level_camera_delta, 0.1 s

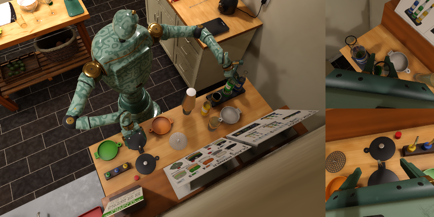R -169 1315 402, 33 77 -54, -85 -1 -53, 110. L 506 1210 807, 62 73 -30, -45 1 -90, 27. Base. Camera 1444, 0 90 44, 100 0 0

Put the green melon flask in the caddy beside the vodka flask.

R500500500 L499512500500500500473 B500500500
